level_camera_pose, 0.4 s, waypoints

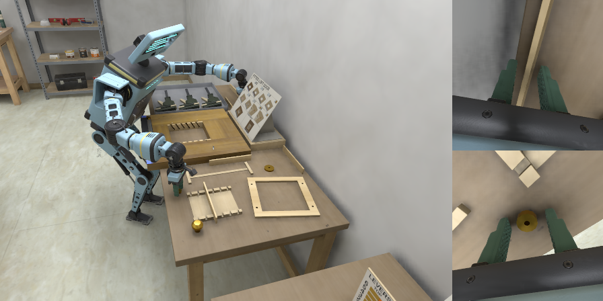R -188 894 1036, 0 100 1, -22 1 -98, 46. L 186 873 2048, 25 97 6, -93 26 -26, 28. Base. Camera 1712, 2 54 84, 100 -4 0
R453724509500600501478501402046 L546718762525597506407526474028 B500500500

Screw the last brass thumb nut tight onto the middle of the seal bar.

R453724509500600501478501402000 L546718762525597506407526474000
